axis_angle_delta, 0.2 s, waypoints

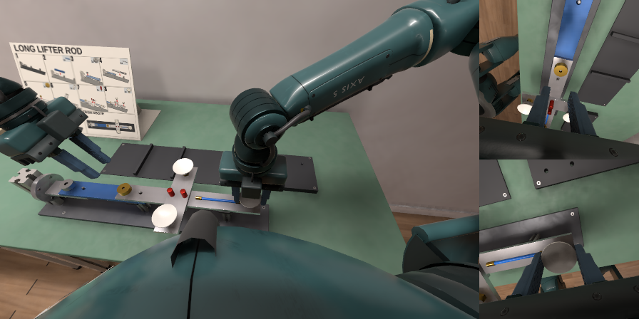R 292 -70 127, 0 0 -100, -28 -96 0, 47. L 379 227 195, -10 -33 -94, 96 -28 0, 28. Base. Head -10 50. Camera 105 -13 486, 63 -11 -77, -17 -98 0

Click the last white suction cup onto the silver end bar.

right position: 0.0 0.0 0.0; rotation: 0.42 0.89 0.17 0.2; gripper: 3.7
left position: 0.0 0.0 0.0
base: 0.0 0.0 0.0
